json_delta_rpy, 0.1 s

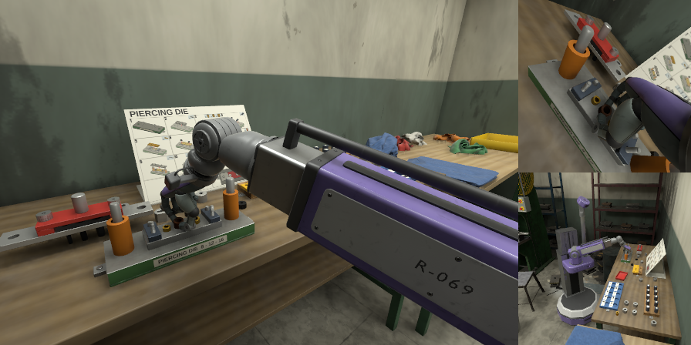R 318 571 44, 0 0 -100, 45 89 -1, 0, tips 21 33 105, 19 61 103, 7 32 71, -8 28 64, -17 31 57. Base. Camera -104 337 323, 93 14 -33, 15 -99 0

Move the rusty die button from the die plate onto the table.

{"arm": {"position": {"x": -0.6, "y": -0.3, "z": 0.5}, "rotation": {"roll": 0.0, "pitch": -0.2, "yaw": -4.0}, "thumb": {"thumb_x": -0.1, "thumb_y": 0.1, "thumb_z": -1.3}}}
